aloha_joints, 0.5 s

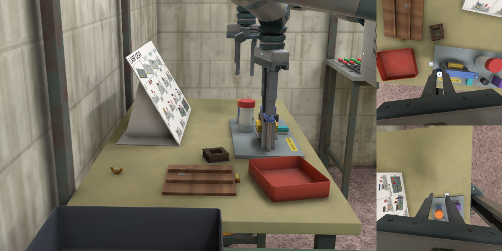R joints 99 77 -96 131 -87 91 -23, 425 -401 168, 0 0 -100, -97 23 0, 39. L joints 102 12 -104 128 -88 74 -51, 392 -12 135, 0 0 -100, 26 -97 0, 17. Torso joints 739. Base. Camera 562 1195 454, 4 -96 -29, -100 -4 0
[1.785, 0.216, -1.815, 2.234, -1.533, 1.286, -0.890, 0.13, 1.728, 1.348, -1.671, 2.288, -1.516, 1.589, -0.398, 0.31, 0.739, 0.000, 0.000, 0.000]

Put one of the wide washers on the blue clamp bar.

[1.760, 0.210, -1.835, 2.232, -1.568, 1.279, -0.879, 0.08, 1.728, 1.348, -1.671, 2.288, -1.516, 1.589, -0.398, 0.31, 0.739, 0.000, 0.000, 0.000]
